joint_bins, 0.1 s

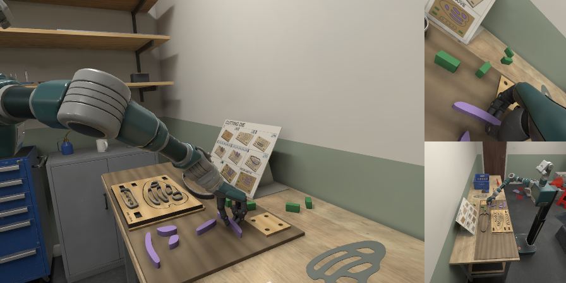R joints 89 52 -123 85 49 -34 71, 627 -301 32, 0 -1 -100, 99 -12 0, 12, tips 15 33 125, 24 59 126, 6 60 126, -10 40 66, -21 39 60. Torso joints 817. Base. Camera 244 -917 416, 46 87 -19, 88 -48 -5

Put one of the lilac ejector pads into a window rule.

128 128 128 128 128 128 128 0 129 133 126 127 126 127 128 126 126 128 128 126 128 128 126 128 128 128 128
